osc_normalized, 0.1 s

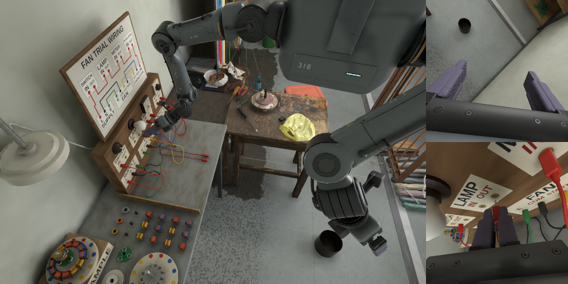R 190 -683 210, 58 -68 -46, -70 -12 -70, 12. L 457 153 466, -22 48 -85, 67 71 22, 94. Camera 771 -65 1040, -59 -28 -76, -39 92 -4

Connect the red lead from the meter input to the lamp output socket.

[0.004, -0.026, -0.001, 0.000, 0.000, 0.000, 1.00, 0.000, 0.000, 0.000, 0.000, 0.000, 0.000, -1.00]
